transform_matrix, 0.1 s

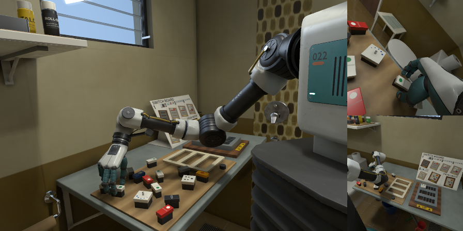R 490 -359 42, 2 4 -100, 49 87 5, 44, tips 15 18 124, 24 76 126, 6 76 126, -10 40 66, -21 39 60. Base. Camera 426 301 393, -20 -96 -18, -98 21 -4
matrix: -0.873 0.487 0.024 0.490 0.487 0.872 0.039 -0.359 -0.002 0.046 -0.999 0.042; gripper: 0.044; thumb: 0.015 0.018 0.124; index: 0.024 0.076 0.126; middle: 0.006 0.076 0.126; ring: -0.010 0.040 0.066; little: -0.021 0.039 0.060
base: 0.000 0.000 0.000

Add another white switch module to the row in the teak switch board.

matrix: -0.873 0.486 0.024 0.490 0.487 0.873 0.039 -0.359 -0.002 0.046 -0.999 0.042; gripper: 0.027; thumb: 0.015 0.030 0.124; index: 0.024 0.063 0.126; middle: 0.006 0.064 0.126; ring: -0.010 0.040 0.065; little: -0.022 0.039 0.060
